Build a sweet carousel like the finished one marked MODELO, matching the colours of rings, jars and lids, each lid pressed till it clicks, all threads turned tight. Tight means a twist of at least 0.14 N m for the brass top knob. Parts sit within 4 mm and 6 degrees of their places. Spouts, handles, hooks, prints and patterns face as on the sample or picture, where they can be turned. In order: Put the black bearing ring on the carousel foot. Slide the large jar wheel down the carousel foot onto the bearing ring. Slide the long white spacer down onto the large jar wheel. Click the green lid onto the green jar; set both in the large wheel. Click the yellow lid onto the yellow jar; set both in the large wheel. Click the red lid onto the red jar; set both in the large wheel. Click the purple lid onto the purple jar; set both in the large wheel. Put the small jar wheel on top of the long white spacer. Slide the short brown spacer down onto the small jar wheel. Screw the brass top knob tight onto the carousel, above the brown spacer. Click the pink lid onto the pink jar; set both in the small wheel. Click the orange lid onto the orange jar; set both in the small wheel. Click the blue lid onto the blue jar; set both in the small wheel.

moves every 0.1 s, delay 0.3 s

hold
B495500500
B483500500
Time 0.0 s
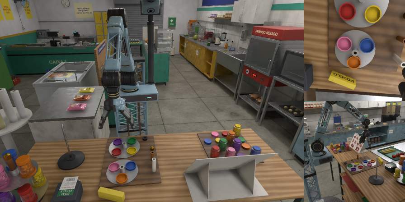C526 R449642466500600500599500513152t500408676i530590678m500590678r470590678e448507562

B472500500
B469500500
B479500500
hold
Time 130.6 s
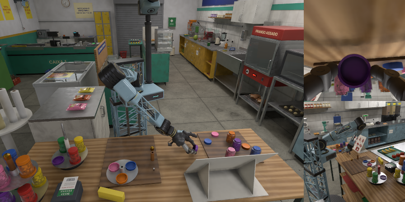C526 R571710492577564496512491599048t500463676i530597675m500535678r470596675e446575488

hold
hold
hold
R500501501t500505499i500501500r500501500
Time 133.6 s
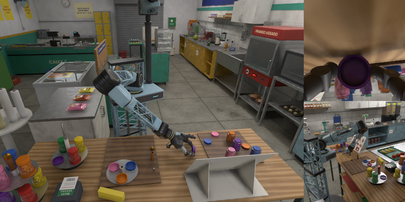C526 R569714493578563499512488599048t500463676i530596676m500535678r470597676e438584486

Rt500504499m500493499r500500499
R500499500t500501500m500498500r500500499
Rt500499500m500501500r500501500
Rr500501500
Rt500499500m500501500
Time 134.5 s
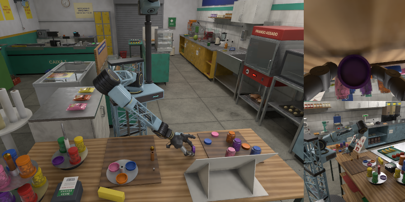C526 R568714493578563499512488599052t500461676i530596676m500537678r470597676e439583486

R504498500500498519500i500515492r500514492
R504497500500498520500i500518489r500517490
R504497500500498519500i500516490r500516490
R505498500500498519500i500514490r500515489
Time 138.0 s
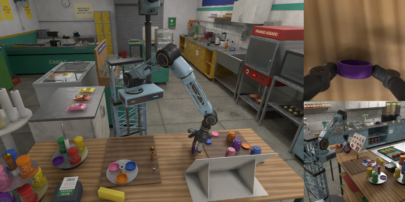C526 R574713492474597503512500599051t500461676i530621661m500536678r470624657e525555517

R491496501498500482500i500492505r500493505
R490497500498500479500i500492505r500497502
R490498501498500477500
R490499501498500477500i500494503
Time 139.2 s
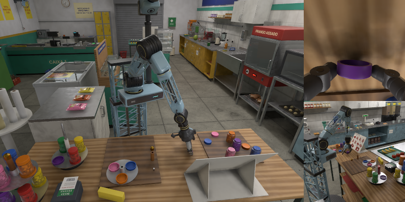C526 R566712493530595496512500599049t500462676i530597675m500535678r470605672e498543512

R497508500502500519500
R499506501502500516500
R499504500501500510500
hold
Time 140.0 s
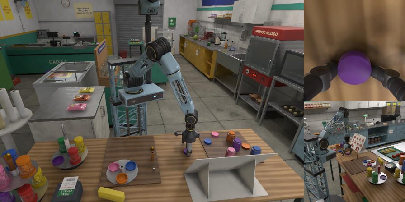C526 R563716493500600500512500599049t500462676i530595676m500535678r470605672e510546515

R500500500t500499500m500499500r500501500
Rm500501500
Rr500502499
Rt500499500m500501500
Ri500502499m500502500r500501500
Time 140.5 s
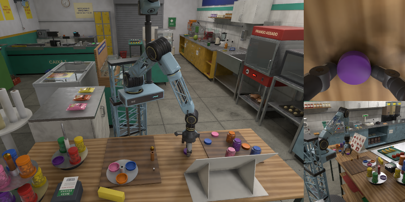C526 R563716493500600500512500599051t500461676i530595676m500535678r470604673e510546515

R498500500t500496500m500504500r500501499
R497500500t500496500m500505500
Rm500505500
Rt500499500m500503500
Rm500501500
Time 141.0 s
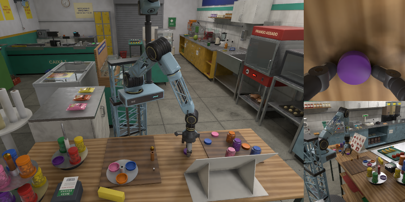C526 R563716493500600500512500599054t500459676i530596676m500537678r470605672e510546515

Rt500501500m500499500r500505497
hold
R499499500t500503500i500528481m500497500r500523483
R499498500t500505500m500495500
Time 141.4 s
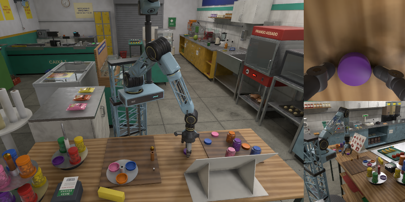C526 R562716493500600500512500599061t500457676i530597676m500541678r470602674e510546515

hold
Rt500505500m500496500
Rt500505500m500496500
Rt500504499m500494499
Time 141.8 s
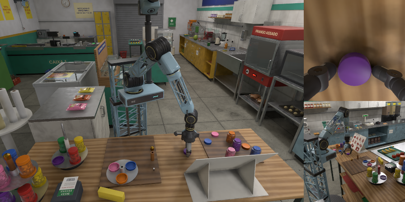C526 R562715493500600500512500599055t500460676i530620661m500538678r470621661e510546515

R500495500t500512497i500495505m500481495r500497502
R500487500t500520494i500493506m500468489r500493506
R503477500500502500500t500522494i500493506m500465488r500492507
R509469500500505500500t500523493i500492506m500465488r500492506
R522467500500512500500i500492506r500492506
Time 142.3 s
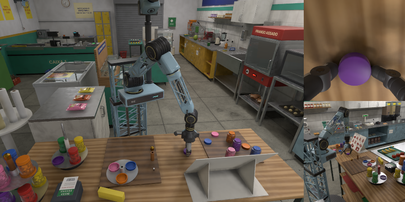C526 R562714493500600500512500599049t500463676i530623659m500535678r470622659e508544516

R539470501500520500500i500492506r500492506
R555474501500528501500t500523493i500492505r500492505
R566478501500533501500i500492505r500492505
R571480502500535500500i500492505r500496502
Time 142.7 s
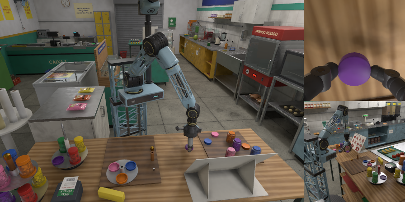C526 R568702493500600500523500597047t500463675i530613666m500534677r470613666e508538522

R571482503500536500500i500492504r500495503
R571483503500537500500
R572483504500537500500i500496502r500495503
R572483505499535499500i500495502
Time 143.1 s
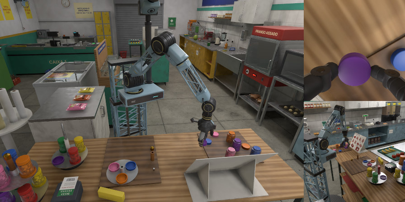C526 R591694493499600500559501580047t500463675i530605671m500534677r470605672e520540527

R571483505499533499500
R567485505499527499500
R561488503500517500500
R549491501499508500500
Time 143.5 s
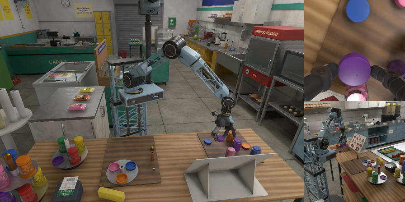C526 R620687495499600501591501541047t500463675i530599675m500534677r470601674e538548535

R534494500
R519497500
R508498499
R501499499500500499500
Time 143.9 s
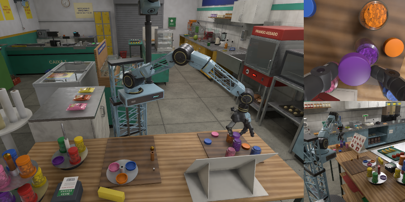C526 R645682496499600500599501514047t500463675i530595676m500534677r470600674e552560541

hold
R499500500500500499500
hold
hold
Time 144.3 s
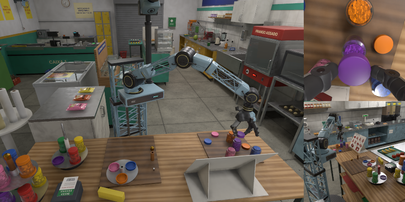C526 R650681496499600500599501514047t500463675i530595676m500534677r470600674e555564541

R499506502
R498513505
R498522506
R499525504
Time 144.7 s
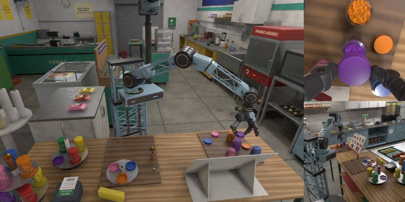C526 R650681496500600500599500514047t500463675i530595676m500534677r470600674e555564541

R499524502
R499520501
R500516501
R500514500
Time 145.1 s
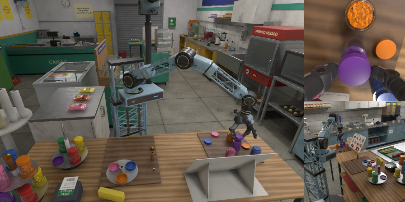C526 R650688498500600500599500514047t500463675i530595676m500534677r470600674e556566541

R500514500
R499518500
R499516500
R499514500
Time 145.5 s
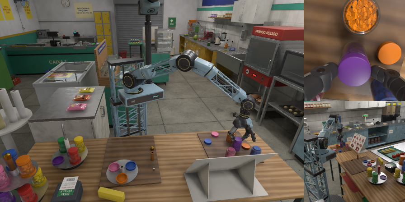C526 R649694498500600500599500514047t500464675i530595676m500534677r470600674e558569541

hold
hold
R499505500t500522495m500469491
R498495500t500519495i500499500m500472492
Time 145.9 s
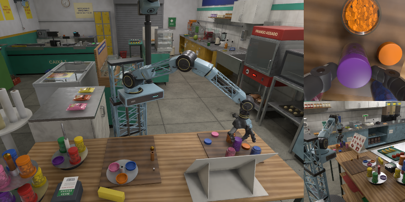C526 R650696498501600499599499514046t500464675i530595676m500533676r470600674e558570540

R493486499t500518496m500474493
R484477498500502500500t500517496m500475493
R466472496500504500500t500516497m500476494
R449476494500506500500t500515497m500477494
R436482493501509500500m500478494
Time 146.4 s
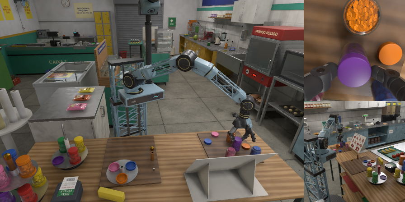C526 R649694498500600500599500514047t500463675i530594676m500534677r470600674e557568541

R430485492501513501500
R427488492501517501500t500514496
R428489491500520501500
R427488489500523501500m500479494
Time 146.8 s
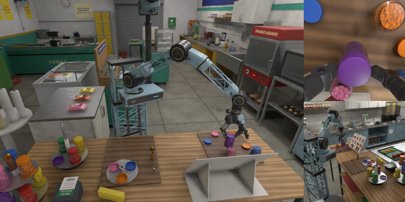C526 R627684496501600500600499504048t500463676i530594676m500534677r470600674e541546541

R428486488501526501500t500514497
R428485486501529501500e469471511
R429485485501530501500
R430484486500530501500
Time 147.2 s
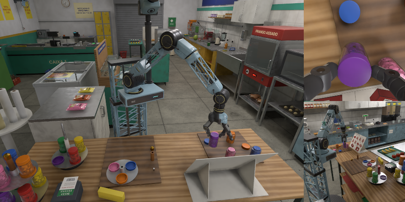C526 R602680493501600499598499479048t500463675i530594676m500535677r470600674e530535543

R430483485500530501500
R430482484500530501500
R431482483501530501500
R431481483501530501500
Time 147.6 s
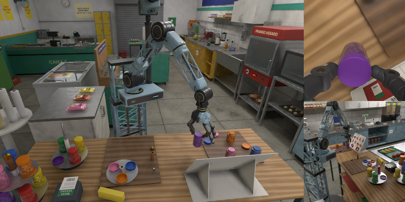C526 R573675487501600500581499441048t500463676i530594676m500534677r470600674e516523547

R431481483500530501500
R431481483500529501500
R431481483500529501500
R431480481500530501500
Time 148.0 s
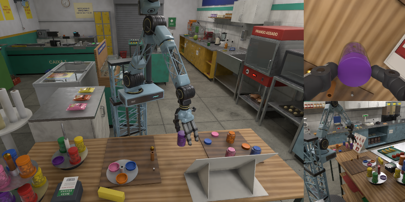C526 R544668481501600500549500413048t500463676i530594676m500534677r470600674e504516551

R430480482500530501500
R431480482500530501500
R431480482500530500500
R432480481500530500500
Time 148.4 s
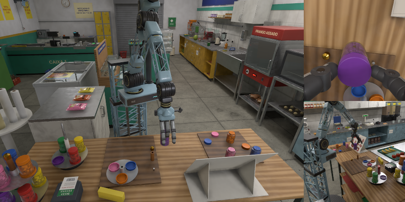C526 R513659473501600500504500400048t500463676i530594676m500534677r470600674e491510555

R431481482500529501500
R431482483500529501500
R430484484500530501500
R429486484500530501500
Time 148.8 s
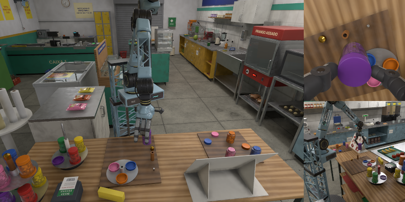C526 R485651466501600499462500407048t500463676i530594676m500534677r470600674e483508555

R429488486500530501500
R429491487500529501500
R428493489500530500500
R427496490500530500500e490512474
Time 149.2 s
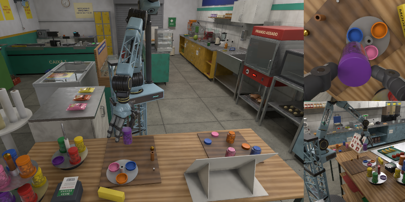C526 R460645461501600499431500427048t500463676i530594676m500534677r470600674e479508553

R427499492500530501500
R428502494500529501500
R428506496500529501500
R427510498500528501500
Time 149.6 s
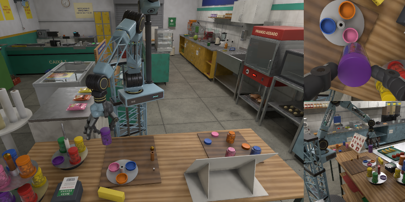C526 R430643456501600500407501462048t500463676i530594676m500534677r470600674e474512544

R428514501500525501500
R430519504499522501500
R431523507499519501500
R434528510499515501500
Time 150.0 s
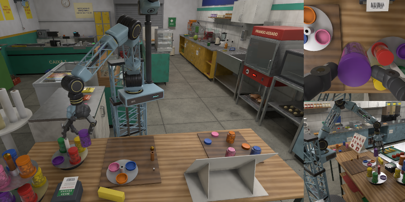C526 R397646455500600500400500507048t500463676i530594676m500534677r470600674e464522528

R437532512500511501500
R445533514500508501500
R454531513499505501500
R468524510
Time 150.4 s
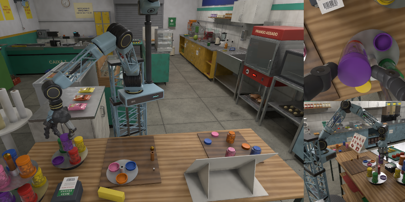C526 R373654457500600500404500529048t500463676i530594676m500534677r470600674e453529519

R479516508
R491507504
R498502501500500500500
hold
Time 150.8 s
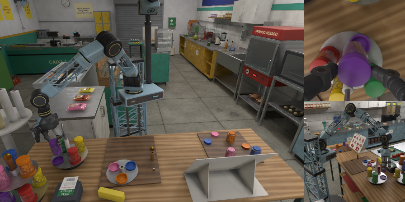C526 R353667462500600500407500537048t500463676i530594676m500534677r470600674e440538512

hold
hold
hold
hold
